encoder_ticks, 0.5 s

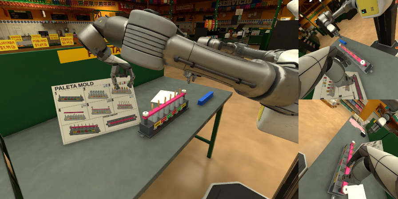R joints 72 63 -52 131 96 -63 2, 510 -80 1028, 2 -1 -100, 15 99 0, 16, tips 15 27 134, 16 74 136, 7 46 78, -11 43 71. L joints 100 70 -89 73 146 -90 -84, 641 344 1087, 0 0 -100, 29 96 0, 41, tips 14 -22 134, 25 -79 136, 7 -80 135, -11 -43 71. Torso joints 662. Base. Camera 122 742 1328, 60 -67 -44, -75 -67 -1
2865,2760,1455,3536,3145,1331,2068,16,15,27,134,16,74,136,7,46,78,-11,43,71,3185,2842,1032,2873,3707,1026,1097,41,14,-22,134,25,-79,136,7,-80,135,-11,-43,71,662,0,0,2048

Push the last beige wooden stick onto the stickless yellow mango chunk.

2867,2791,1480,3572,3181,1329,2085,16,14,27,134,16,73,136,7,47,80,-11,43,71,3185,2841,1032,2872,3707,1026,1096,41,14,-23,134,25,-80,135,7,-80,135,-11,-43,71,662,0,0,2048
